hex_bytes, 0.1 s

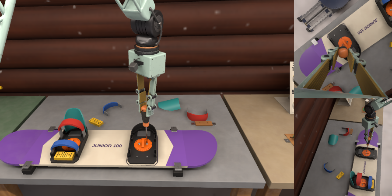R -19 473 714, -5 100 -4, -69 -1 73, 32. Camera 717, -2 51 86, 100 3 0

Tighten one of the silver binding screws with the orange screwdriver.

8007F481B8037FA854E75
